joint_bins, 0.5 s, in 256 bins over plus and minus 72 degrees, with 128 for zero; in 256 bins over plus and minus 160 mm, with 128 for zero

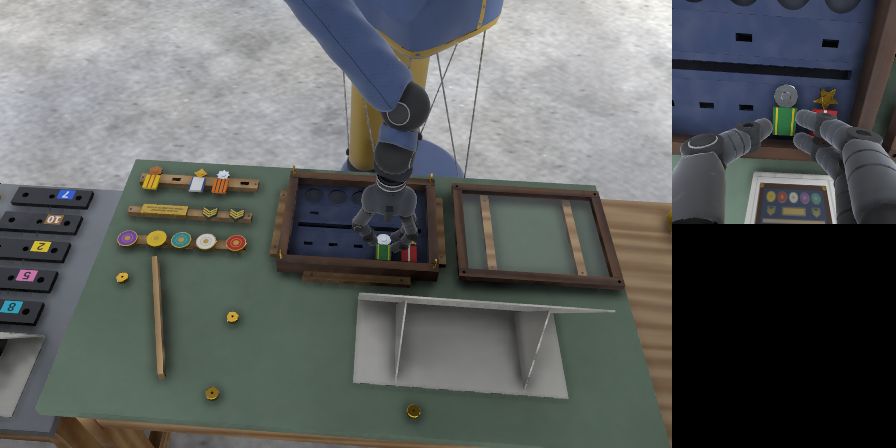R joints -26 122 2 106 -56 20 70, 615 -668 66, 0 0 -100, 64 77 0, 26, tips 0 -26 176, 15 23 178, -15 23 178. Torso joints 631. Base. Camera 1185 -1227 1094, -51 38 -78, 59 81 1

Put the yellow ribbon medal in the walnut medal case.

155 130 103 134 127 133 120 43 128 128 128 128 128 128 128 128 128 127 128 128 128
